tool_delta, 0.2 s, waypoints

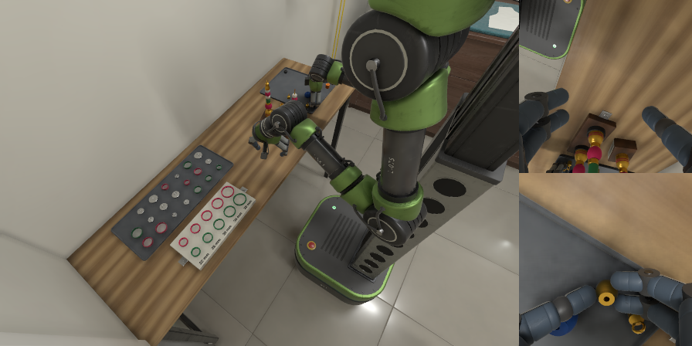R 181 805 927, -1 100 1, 2 1 -100, 13, tips 0 -17 129, 12 13 130, -12 14 131. L -17 692 573, 6 96 27, -97 -1 24, 71, tips 0 45 145, 12 -43 146, -12 -43 147. Base. Camera 1629, -7 82 56, 100 8 0

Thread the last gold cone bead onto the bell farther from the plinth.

R501501503499500500496t500503499i500500500m500498499 L500500500500500500501t500500500i500500500m500500500
